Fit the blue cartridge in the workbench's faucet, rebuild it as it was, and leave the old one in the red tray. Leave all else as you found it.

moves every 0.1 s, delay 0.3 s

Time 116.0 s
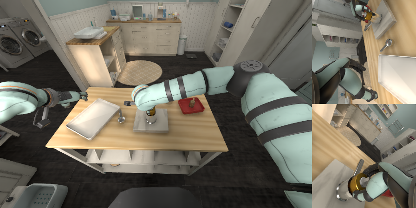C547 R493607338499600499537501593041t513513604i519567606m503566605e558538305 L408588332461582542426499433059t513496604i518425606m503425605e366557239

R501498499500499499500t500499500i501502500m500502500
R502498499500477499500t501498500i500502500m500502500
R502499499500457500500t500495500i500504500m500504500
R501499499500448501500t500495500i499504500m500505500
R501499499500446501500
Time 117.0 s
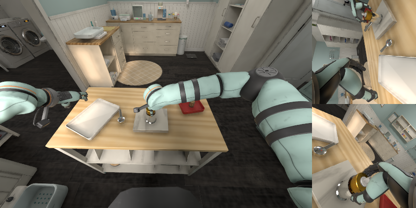C547 R493607337501600500471501596055t513506604i518573606m503573605e569542305 L408587332461582542426499433059t513496604i518425606m503425605e366557239

R502498501500450502500
R501498501499450502500
R500498500499447501500
R500498499499445501500t500506500i500496500m500495500
R500498499499445501500i500490500
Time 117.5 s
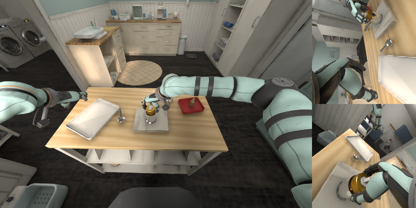C547 R493606338502600501404501528055t513506604i518573606m503573605e581549302 L408587332461582542426499433059t513496604i518425606m503425605e366557239

R500499498499454501500m500495500
R499498498500469501500t499505500i500501500m500495500
R501498498500495500500t499500500m500495500e491505499
R502498498500528499500t499504500i500497499m501500500e525507496
R502499499500548499500t500509499i500492499m500499499
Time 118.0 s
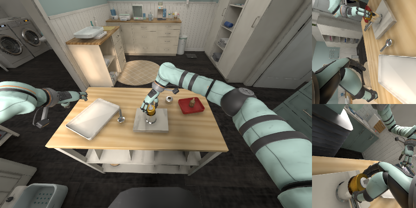C547 R493606338500600500417499444045t513511604i518568606m503569605e565559304 L408588332461582542426499433059t513496604i518425606m503425605e366557239

R502499499500554500500t502513499i500489499m500497499
R501498499501555500500i499491499
R501498499501554501500t503510499m500495499
R501499498500552501500
R501499498500552501500
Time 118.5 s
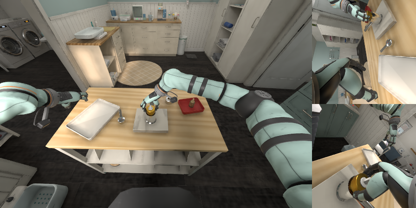C547 R493607338502600500400502501042t512513604i518568605m503568605e576560303 L408588332461582542426499433059t513496604i518425606m503425605e366558240

R501498498500552501500
R501498498501554501500
R501499499501555501500
R501498499501555500500
R501498498501555499500e448481504
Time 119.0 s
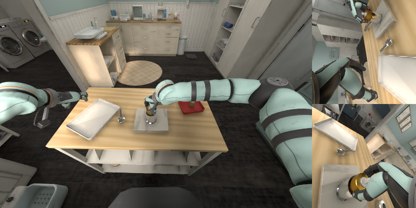C547 R493607338501600499447501585042t513513605i518568605m503567605e579549303 L408588332461582542426499433059t513496604i518425606m503425605e366558239

R501499498501555499500e442473499
R501498499501551499500t500506500i500494500m500498500
R501498499501541499500t500501500i500499500m500499500
R501498498500526499500t500499500i500501500m500501500
R502498499500508500500t500499500i500502500m500502500
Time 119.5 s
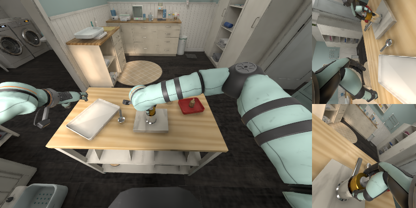C547 R493607338500600500545500589042t514513605i518567605m503567605e555539305 L408588332461582542426499433059t513496604i518425606m503425605e366558239

R502498499500488500500t500498500i500502500m500502500
R502499499500466500500t501498500i500503500m500503500
R501499499501451500500t500495500i500505500m500504500
R501498499501446501500i500503500
R501498499500445501500t499497500
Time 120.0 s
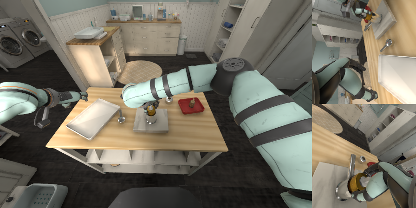C547 R493607338500600499558500581047t514510605i518570605m503569605e546536304 L408588332461582542426499433059t513496604i518425606m503425605e366558240

R502499499500446501500m500501500
R502499499500446501500
R501498499500445501500
R501498500500445501500t499500500
R502498501500447501500
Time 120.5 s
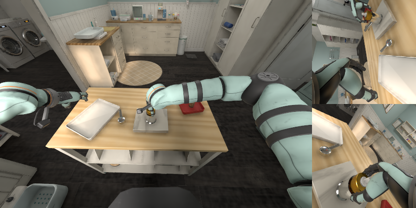C547 R493607338501600499462501592054t514506605i518573605m503572605e572546304 L408588332462582542426499433059t513496604i518425606m503425605e366558240

R501498501500447502500
R501498500500447502500
R500498500499446502500t500502500i500497500m500496501
R500498499499445501500t500508500i500491500m500495500
R500498498500449501500t500509500i500495500m500495500
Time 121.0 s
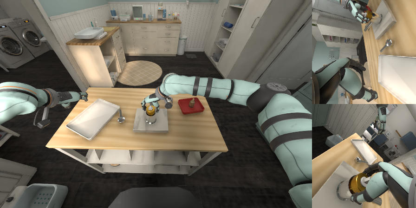C547 R493607338502600500401502515055t513506605i518573605m503573605e581553302 L408588332461582542426499433059t513496604i518425606m503425605e366558240

R500498498500464501500t500503500i500495500m500495500
R500498498500479500500t500499500i499500500m500498500
R501498498500490499500t499504500i499497500
Rt499511498i499495499m500499499
R501499499t500513498i500492499m500497499
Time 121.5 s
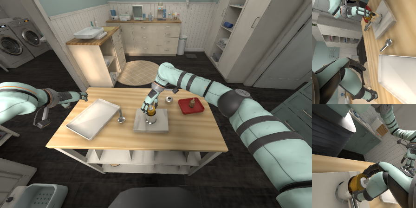C547 R493607338499600500424499435044t513511605i518568606m503567605e563560305 L408588332461582542426499433059t513496604i518425606m503425605e366558239

Rm501496499
Rt500512498i500491499m501494499
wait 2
R501499499500523500500
R501499499500547500500
R502498499501554500500
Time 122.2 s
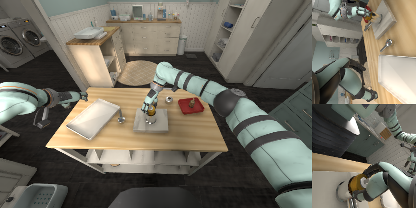C547 R493607338500600500427500431042t514512604i518566605m504566605e559560305 L408588332461582542426499433059t513496604i518425606m503425605e366558239

R502499500501554500500
R502499500500554501500
R502499499500552501500
R502499499500551501500
R502499499500552501500
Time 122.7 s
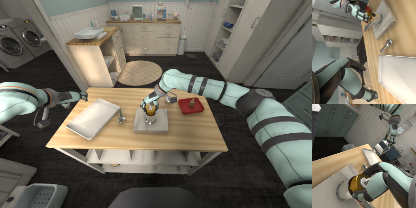C547 R492607338501600500400501501042t513512604i518566605m504566605e578557303 L408588332461582542426499433059t513496604i518425606m503425605e366558240

R502499499501553500500t503512498
R502499499501555499500
R502499499501555499500
R502499499501555499500
R502499499500555499500
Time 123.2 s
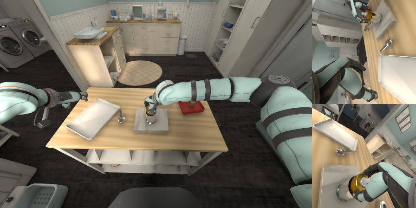C547 R492607338500600499447500585042t513513604i518567605m504567605e577546303 L408588332461582542426499433059t513496604i518425606m503425605e366558240

R502498498500554499500t499510499i499492499m499495499
R502498498501546499500t499504500i500497500m500498500
R502498498500534499500t499500500i500501500m500501500
R502498498500517499500t500499500
R501498498500499499500t500499500i500502500m500502500
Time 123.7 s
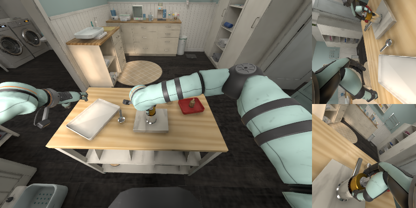C547 R493607338499600500546501589042t516513604i518567605m504567605e553539305 L408588332461582542426499433059t513496604i518425606m503425605e366558240

R501498499500477500500t500498500i500502500m500503500
R502499499500457500500t500495500i500504500m500505500
R502499499500448500500t499495500i499504500
R501498499500446501500t498496500
R501498499500445501500i499501500e549520497
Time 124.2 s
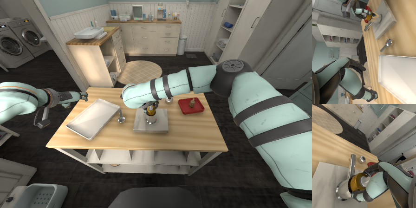C547 R493607338500600500558500581046t515510604i519570605m504569605e548537304 L408588332461582542426499433059t513496604i518425606m503425605e366558240

R502499500501445501500
R502499500501445501500
R502498499500445501500
R501498500499446501500
R501498501500448501500
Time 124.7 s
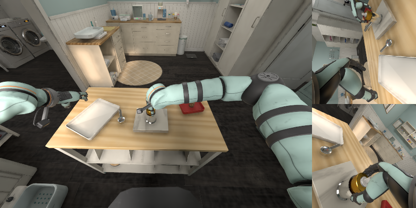C547 R493607337501600500461501592055t513506604i517573605m504573605e574547304 L408588332462582542426499433059t513496604i518425606m503425605e366557239

R501498501500448501500
R500498500499447501500t500502500i500499500m500499500
R500498499499445502500t500506500i500494500m500495500
R500498499499446501500
R500499498499456501500t500505500m500495500
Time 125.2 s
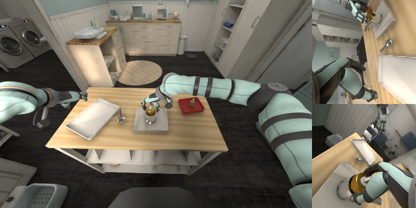C547 R493607338502600501401502515055t513505604i517573605m504573605e580554302 L408588332461582542426499433059t513496604i518425606m503425605e366557239

R500498498499472500500t500504500i500501500m500495500
R501498498500502499500t499504500m500495500
R501499498500534499500i500497500m500499500e532498497
R502499498500550500500t501508499i500493499m500499499
R503498499501555500500t503513498i500491499m500498499
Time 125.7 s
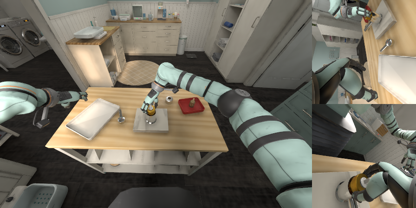C547 R493607338499600500424499435045t513511604i517569605m504567605e561560305 L408588332461582542426499433059t513496604i518425606m503425605e366557239

R502498499500554500500m500496499
R501498498500551501500t503511499i500490499m500493499
R500498497500550501500
R500498497500550501500
R501498498500551501500m500494499
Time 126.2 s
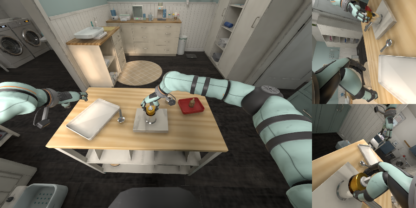C547 R493607338502600500401502514042t512513604i518568605m504568605e579554302 L408588332461582542426499433059t513496604i518425606m503425605e366558239

R501498498501553501500
R500498498501555500500
R500498498501555500500
R500498499501555499500e448481502
R500498499501555499500
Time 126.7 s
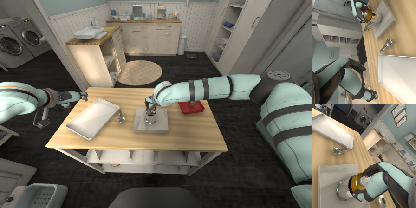C547 R493607338500600499456501590042t513513604i518568605m504567605e575544304 L408588332461582542426499433059t513496604i518425606m503425605e366557239

R501498499501551499500t501507500i499495500m500497500
R501498499501540499500t500502500i500499500m500499500
R501498499501526499500t500500499i500501500m500501500
R501498499500508500500t500499500i500502500m500502500
R501498499500489500500t500499500i500503500m500503500
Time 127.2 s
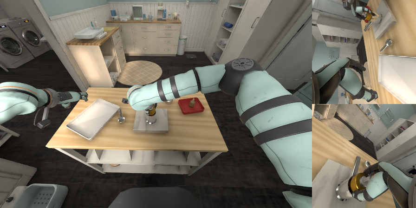C547 R493608338500600500553500585042t513512605i518567605m504567605e549535304 L408588332461582542426499433059t513496604i518425606m503425605e366558240

R502498499500467500500t501498500i500503500m500503500
R502498499500451500500t500495500i500504500m500504500
R501498499501446501500i500502500
R501499499501445501500
R501499499500445501500m500501500
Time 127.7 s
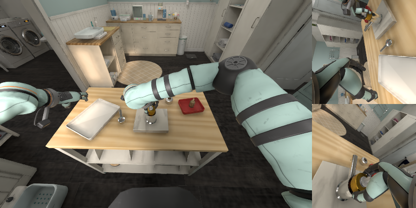C547 R493607338500600499551500586047t513510605i518571605m504570605e550535304 L408588332461582542426499433059t513496604i518425606m503425605e366558240

R501498499500445501500
R502498499500447501500
R502499500500448501500
R501498500500449501500
R501498501500450501500
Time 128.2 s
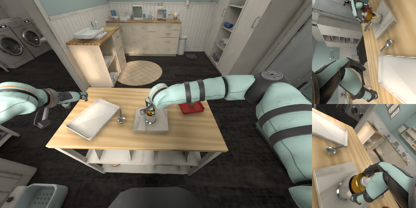C547 R492607338501600500452501587054t513506605i518573605m503573605e575545304 L408588332461582542426499433059t513496604i518425606m503425605e366558240

R501498501500449502500
R501498500499446502500t500503500i500497500m500497500
R500498499499445501500t500505500i500495500m500495500
R500499498499448501500t500505500i500495500m500495500
R500498498500461501500t500505500i500495500m500495500
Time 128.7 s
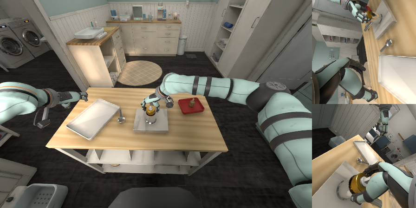C547 R493607338501600501400501508055t513506605i518573605m503573605e579554303 L408588332461582542426499433059t513496604i518425606m503425605e366558240

R500498498500476500500t500504500i499500500m500495500
R501498498500488499500t500499500i500501500
Rt500504500i500497500m500499500
Rt499510499i500494499m500498499
Rt500514498i500491499m500497499
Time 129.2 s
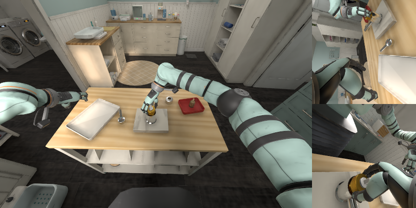C547 R493607338499600500425499433044t513510605i518568605m503567605e561560305 L408588332461582542426499433059t513496604i518425606m503425605e366558239

Rt500512498i500493499
Rt500513498i500492499m501494499
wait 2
R501499499500523500500
R501499499500547500500
R503499499501554500500
R502499499501554500500
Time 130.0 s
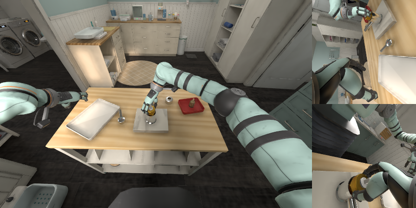C547 R493607338500600500428500431042t514512604i518566605m504566605e559560305 L408588332461582542426499433059t513496604i518425606m503425605e366558239

R502499500500553501500
R502499499500551501500
R502499498500549501500
R502499498500549501500
R502499499500551500500
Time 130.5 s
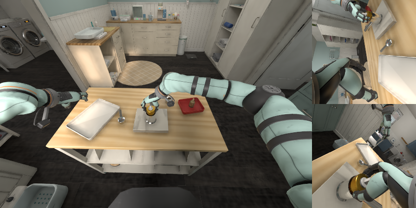C547 R492607338502600500401501511042t512512604i519566605m504567605e580553303 L408588332461582542426499433059t513496604i518425606m503425605e366558240

R502499499501554500500
R502499499501555500500
R502499499500556499500e451484505
R502499499500555499500
R502499499501555498500t502511499i498491499
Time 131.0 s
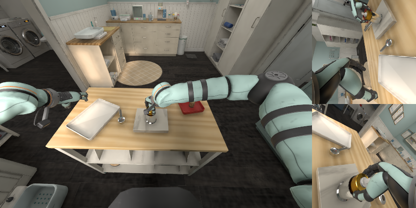C547 R493607338500600499452501588042t512513604i519567605m504568605e574544304 L408588332461582542426499433059t513496604i518425606m503425605e366558239

R502498498501548498500t501505500i499496500m500497500
R502498498500536499500t501500500i499500500m500501500
R501498499500520499500t502499500i500501500m500502500
R501498499500503499500t502499500i500502500m500503500
R501498499500482500500t502498500i500502500m500503500
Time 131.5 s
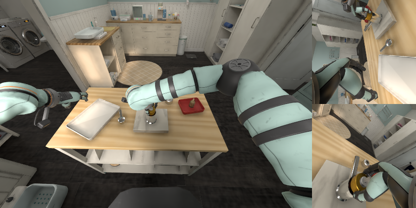C547 R493608338500600500557500582042t511513604i519567605m504567605e548536304 L408588332461582542426499433059t513496604i518425606m503425605e366558240

R501499499500461500500t501497500i500503500m500504500
R502499499500450500500t501495500i500504500m500504500
R502499499500448501500i499503500
R502498499501447501500i499501500
R501498499501446501500t500499500
